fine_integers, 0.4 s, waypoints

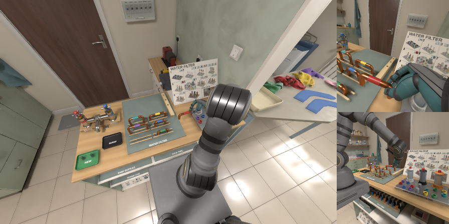R 390 -154 1002, -1 56 -83, 100 1 0, 8, tips 13 27 104, 18 48 105, 4 48 106. Base. Head -19 51. Camera 11 134 1546, 60 -20 -78, -32 -95 0
39047,-15411,100182,-18665,-18889,-5720,838,1309,2746,10434,1817,4839,10540,381,4848,10555,0,0,0,-3296,8900

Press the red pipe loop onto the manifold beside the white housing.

37265,-28216,97177,-18455,-19033,-5660,0,1512,4899,9638,1682,3416,9948,404,4093,10223,-2,-21,-1,-3290,8900
